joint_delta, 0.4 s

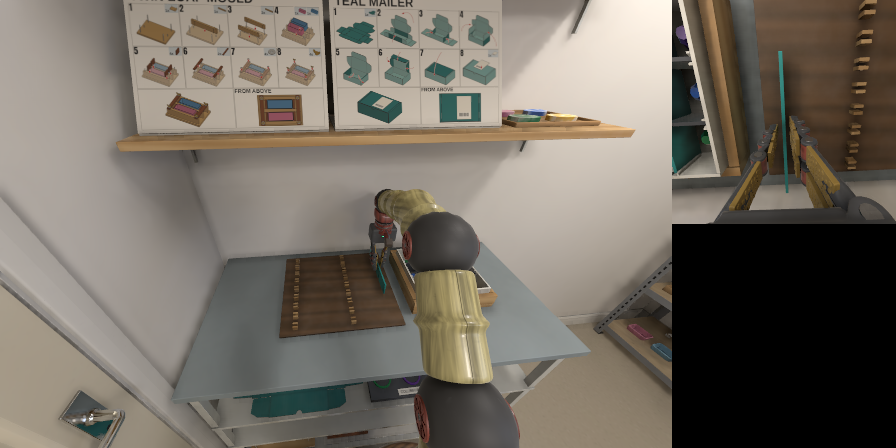R joints 19 22 21 71 1 66 -7, 658 -211 60, 0 1 -100, 21 98 1, 19. Torso joints 36. Base. Camera 62 161 706, 79 -26 -56, -31 -95 0

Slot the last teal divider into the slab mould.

R500500500500500500500481 B500500500
